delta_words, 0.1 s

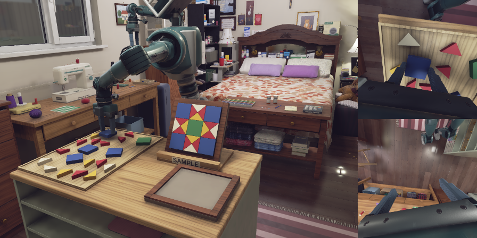R -285 81 1845, 0 100 0, -13 0 -99, 110. L -329 419 1165, 0 100 0, 82 0 -57, 56. Base. Camera 461, -1 31 95, 100 3 0

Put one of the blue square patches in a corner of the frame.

R up 1 L right 17 up 26 near 18 ccw 7 close 5 B500500500
